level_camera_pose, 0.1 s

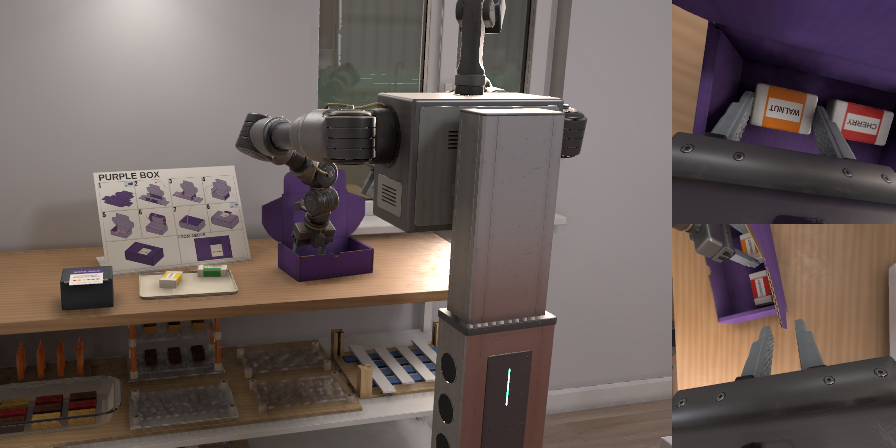R 108 441 2202, -46 86 -23, -44 1 90, 26. L -68 611 2049, -19 91 38, 90 0 44, 67. Base. Camera 647, 1 24 97, 100 -3 0
R527610800454586477456501590026 L483653762481591538590500544067 B500500500

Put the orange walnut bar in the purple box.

L483655762481590538590500544067
